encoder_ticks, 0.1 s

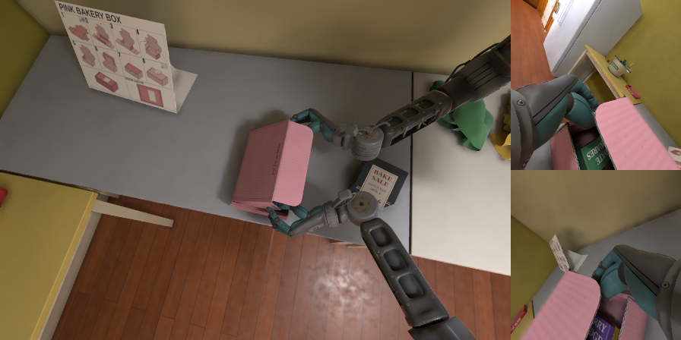R joints 2 4 -39 92 -67 -61 165, 562 -70 909, 92 30 -26, 29 -95 -11, 0, tips 14 36 124, 20 50 124, 5 51 125, -12 56 121. L joints 30 39 -75 100 143 75 7, 567 175 903, 89 -36 -29, -35 -93 9, 0, tips 15 -38 124, 22 -52 125, 4 -53 124, -12 -60 121. Torso joints 672. Base. Camera 541 273 1545, 14 -29 -95, -98 -18 -9
2071,2088,1605,3091,1286,1358,3927,0,14,36,124,20,50,124,5,51,125,-12,56,121,2384,2495,1197,3189,3679,2898,2122,0,15,-38,124,22,-52,125,4,-53,124,-12,-60,121,672,0,0,2048

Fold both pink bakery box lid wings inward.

2071,2090,1605,3091,1296,1365,3917,0,16,49,120,20,42,121,5,45,122,-12,56,120,2384,2495,1196,3186,3680,2892,2123,0,16,-51,119,20,-43,122,4,-50,122,-12,-60,121,672,0,0,2048
